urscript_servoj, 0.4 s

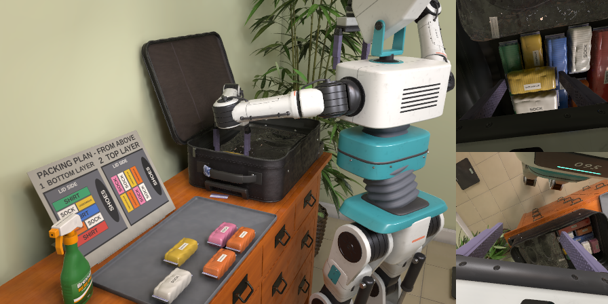R joints 143 28 -92 102 141 -101 78, 294 -86 452, 0 0 -100, 0 100 0, 128. L joints 73 44 -76 83 -102 91 -21, 530 276 90, 0 0 -100, -85 -53 0, 118. Torso joints 387. Base. Camera -805 1087 687, 81 -48 -35, -51 -86 0
servoj([2.4933, 0.4873, -1.6129, 1.7779, 2.4583, -1.7649, 1.3671]) # right
rq_move(0) # right
servoj([1.2763, 0.7642, -1.3178, 1.4406, -1.7860, 1.5859, -0.3639]) # left
rq_move(20) # left
set_torso([0.387])
set_base([0.000, 0.000, 0.0000])

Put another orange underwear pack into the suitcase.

servoj([1.3470, 0.7926, -1.2805, 1.4923, -1.7379, 1.6827, -0.2852]) # left
set_base([0.000, 0.000, -0.0002])
